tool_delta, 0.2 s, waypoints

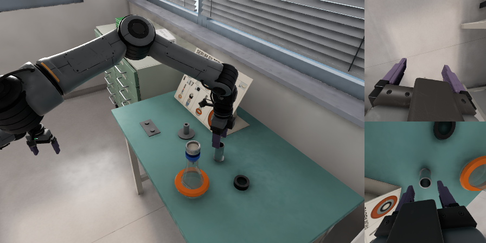R 140 627 680, 0 100 0, -49 0 -87, 61. L -682 839 831, 0 100 0, 100 0 7, 94. Base. Camera 1478, -1 62 78, 100 1 0

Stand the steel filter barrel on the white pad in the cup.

R505501520500500500500 L500500500 B500500500
